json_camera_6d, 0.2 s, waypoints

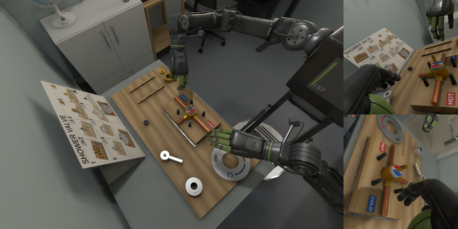R 28 -159 731, -19 46 87, 25 88 -41, 72, tips 15 3 125, 24 90 126, 6 90 125, -10 40 66, -21 39 59. L 201 89 584, -26 15 95, 90 39 19, 96, tips 15 12 123, 21 -106 124, 4 -106 125, -13 -107 122, -28 -104 102. Camera 720, -7 -46 -88
{"right": {"position": [0.028, -0.159, 0.731], "rotation": [0.951, -0.137, 0.278, 0.248, 0.876, -0.414], "gripper": 0.072, "thumb": [0.015, 0.003, 0.125], "index": [0.024, 0.090, 0.126], "middle": [0.006, 0.090, 0.125], "ring": [-0.010, 0.040, 0.066], "little": [-0.021, 0.039, 0.059]}, "left": {"position": [0.201, 0.089, 0.584], "rotation": [0.346, -0.908, 0.235, 0.901, 0.392, 0.188], "gripper": 0.096, "thumb": [0.015, 0.012, 0.123], "index": [0.021, -0.106, 0.124], "middle": [0.004, -0.106, 0.125], "ring": [-0.013, -0.107, 0.122], "little": [-0.028, -0.104, 0.102]}}

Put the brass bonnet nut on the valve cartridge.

{"right": {"position": [0.018, -0.176, 0.755], "rotation": [0.947, -0.082, 0.310, 0.207, 0.894, -0.397], "gripper": 0.072, "thumb": [0.015, 0.004, 0.125], "index": [0.024, 0.090, 0.126], "middle": [0.006, 0.090, 0.125], "ring": [-0.010, 0.040, 0.066], "little": [-0.021, 0.038, 0.059]}, "left": {"position": [0.201, 0.089, 0.584], "rotation": [0.346, -0.908, 0.235, 0.901, 0.391, 0.189], "gripper": 0.096, "thumb": [0.015, 0.012, 0.123], "index": [0.021, -0.106, 0.124], "middle": [0.004, -0.106, 0.125], "ring": [-0.013, -0.107, 0.122], "little": [-0.028, -0.104, 0.102]}}
